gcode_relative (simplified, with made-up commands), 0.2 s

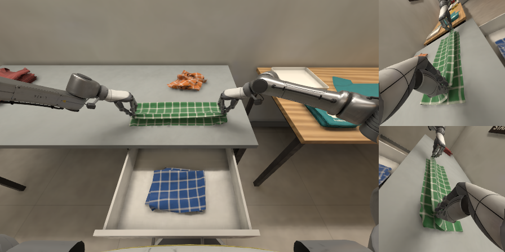R 671 -178 865, 4 12 -99, 38 92 12, 0, tips 17 45 135, 27 55 136, 6 55 136, -11 52 131. L 660 291 863, 6 -11 -99, -44 89 -13, 0, tips 17 -41 136, 25 -56 136, 6 -55 136, -11 -52 131. Base. Head 0 49. Camera 135 0 1362, 66 0 -75, 0 -100 0

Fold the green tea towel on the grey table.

T1 G91 G1 X-13.9 Y-0.3 Z-17.1 A-2.2 B0.7 C2.2 S0.3
T2 G91 G1 X-14.3 Y-0.4 Z-16.9 A2.0 B1.2 C-2.3 S0.0
